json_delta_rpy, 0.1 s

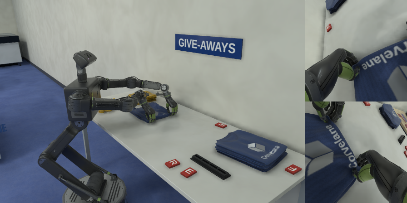R 464 165 16, -16 8 -98, 90 -41 -17, 7, tips 17 42 119, 21 63 123, 4 66 123, -13 68 122, -27 71 109. L 628 291 16, -13 10 -99, -71 68 16, 7, tips 17 -43 118, 21 -64 123, 4 -67 124, -13 -69 122, -27 -71 109. Base. Camera 618 -1662 828, -6 94 -34, 100 5 -3

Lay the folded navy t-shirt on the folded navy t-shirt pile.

{"right": {"position": {"x": -0.6, "y": 0.4, "z": -0.2}, "rotation": {"roll": 0.2, "pitch": 0.5, "yaw": 0.0}, "grip": 0.00, "thumb": {"thumb_x": -0.6, "thumb_y": -3.7, "thumb_z": 1.9}, "index": {"index_x": 0.1, "index_y": 1.8, "index_z": 1.6}, "ring": {"ring_x": 0.0, "ring_y": -0.9, "ring_z": 0.0}, "little": {"little_x": 0.2, "little_y": -1.2, "little_z": 0.0}}, "left": {"position": {"x": -0.3, "y": 0.5, "z": 0.0}, "rotation": {"roll": 0.2, "pitch": 0.2, "yaw": 0.0}, "grip": 0.10, "thumb": {"thumb_x": -0.5, "thumb_y": 1.7, "thumb_z": 0.7}, "ring": {"ring_x": 0.0, "ring_y": 1.1, "ring_z": 0.0}, "little": {"little_x": 0.2, "little_y": 1.1, "little_z": 0.0}}}
